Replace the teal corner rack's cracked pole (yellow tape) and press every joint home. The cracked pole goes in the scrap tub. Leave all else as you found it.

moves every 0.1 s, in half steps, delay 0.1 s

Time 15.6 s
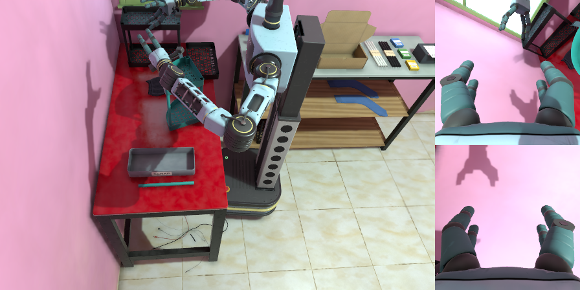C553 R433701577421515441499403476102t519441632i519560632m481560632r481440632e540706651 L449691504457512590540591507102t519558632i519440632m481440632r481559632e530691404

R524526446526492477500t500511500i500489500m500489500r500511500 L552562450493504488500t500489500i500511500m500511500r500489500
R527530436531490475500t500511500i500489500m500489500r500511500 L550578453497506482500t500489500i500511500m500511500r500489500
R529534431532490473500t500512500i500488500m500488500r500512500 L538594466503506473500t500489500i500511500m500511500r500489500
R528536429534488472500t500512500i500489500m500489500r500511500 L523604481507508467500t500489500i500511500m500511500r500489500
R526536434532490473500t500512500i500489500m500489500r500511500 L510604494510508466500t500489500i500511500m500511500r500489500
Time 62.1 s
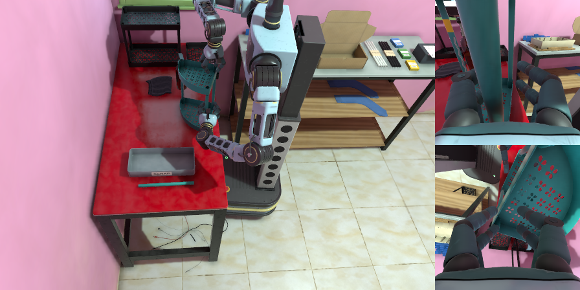C553 R507739540499599510405502470030t518477631i519523631m481524631r481477631e494690609 L507786524507504600600501493030t519523631i519477630m481476631r481523631e554746427

R504498539493472477500 L527498543500470500500
R504498539494472479500 L533494569502464499500i500500501
R503498535495474481500 L532492578504464499500
R503500531495478482500 L528490573504468500500
R502502523498484488500 L520492557503476501500e545514539
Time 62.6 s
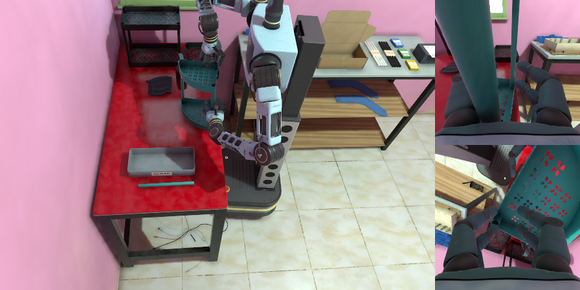C553 R508738548513599506413514452030t518477631i519523631m481524631r481477631e498693620 L511786532486504599599501514030t519523631i519477631m481476631r481523631e566747430

R501502515499490492500 L513494540502482499500e530508527
R502502506 L509496522
hold
hold
hold
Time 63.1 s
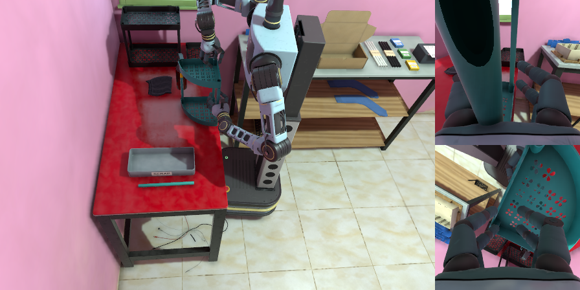C553 R508739551518598506419519445030t518477631i519523631m481524631r481477631e500695623 L514785541474503597597500526030t519523631i519477631m481476631r481523631e573749436

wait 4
R502500499
hold
hold
R502494499500498500500 Lt499513500i500488500m500488500r500512500
R500488500498494501500 Li500487500r500513500
R494484500497488499500 L502500499m500489500
R488482502496482500500 L501500497
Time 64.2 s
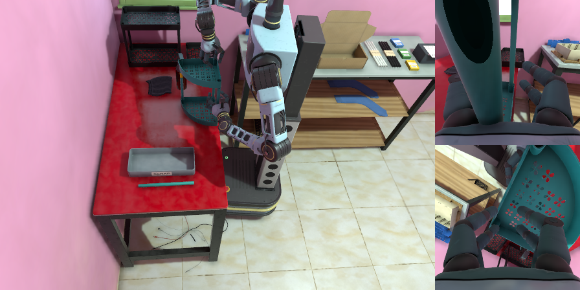C553 R508738551518598506420519444030t518477631i519523631m481524631r481477631e500695623 L514785541474503597597500526049t518533631i519468632m481468631r481532631e573749436

R481484505495474498500 L501500491
R477488507493466498500 L502500482
R472494506490460497500 L503498473
R471498507490456497500e505494507 L504498466
R469500508490454497500e505482509 L505498457e510482477
